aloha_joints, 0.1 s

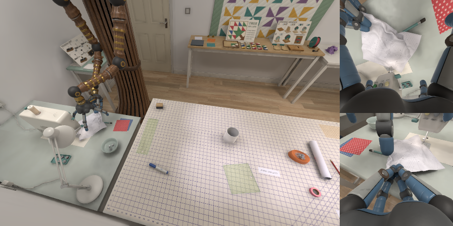R joints 13 -20 -19 80 94 -17 26, 540 -24 847, 81 42 -41, 7 -76 -65, 0, tips 0 -9 183, 12 -2 184, -2 8 183, -14 1 182. L joints -4 20 -20 74 9 -90 -45, 661 37 919, 2 -5 -100, -36 93 -5, 195, tips 0 137 159, 138 0 162, 0 -139 162, -138 0 162. Torso joints 652. Base. Camera 1219 893 1811, -63 -17 -76, -23 97 -4
[-0.078, 0.353, -0.346, 1.285, 0.154, -1.578, -0.789, 1.00, 0.000, 0.137, 0.159, 0.138, 0.000, 0.162, 0.000, -0.139, 0.162, -0.138, 0.000, 0.162, 0.226, -0.349, -0.340, 1.400, 1.641, -0.296, 0.446, 0.00, 0.000, -0.009, 0.183, 0.012, -0.002, 0.184, -0.002, 0.008, 0.183, -0.014, 0.001, 0.182, 0.652, 0.000, 0.000, 0.000]

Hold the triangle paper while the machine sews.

[-0.078, 0.353, -0.346, 1.285, 0.154, -1.578, -0.789, 1.00, 0.000, 0.137, 0.158, 0.138, 0.000, 0.162, 0.000, -0.139, 0.162, -0.138, 0.000, 0.162, 0.224, -0.347, -0.341, 1.400, 1.637, -0.294, 0.452, 0.00, 0.000, 0.006, 0.175, -0.011, 0.000, 0.173, 0.000, -0.013, 0.172, 0.005, 0.000, 0.171, 0.652, 0.000, 0.000, 0.000]
